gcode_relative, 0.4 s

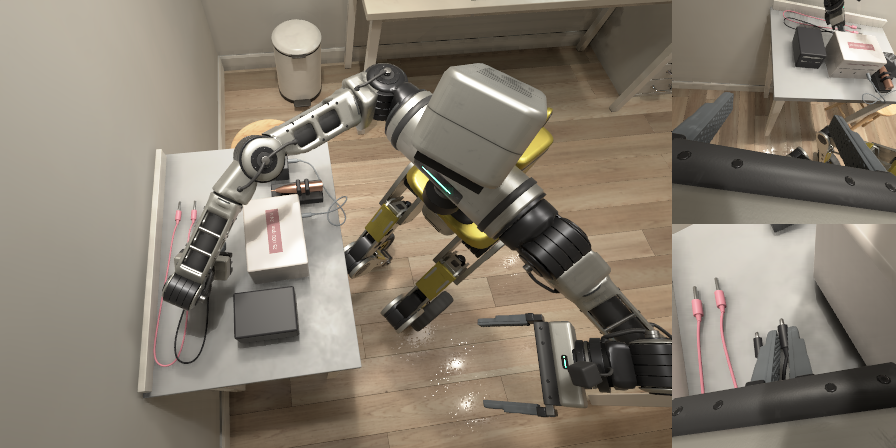R 500 -260 41, -48 -52 -71, -73 68 -1, 11. L 271 284 279, 57 -55 -61, -68 -73 2, 110. Base. Camera 509 162 903, -28 -31 -91, -78 63 3

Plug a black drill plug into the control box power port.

T1 G91 G1 X-0.2 Y1.0 Z89.2 A0.0 B0.5 C0.6 S0.0
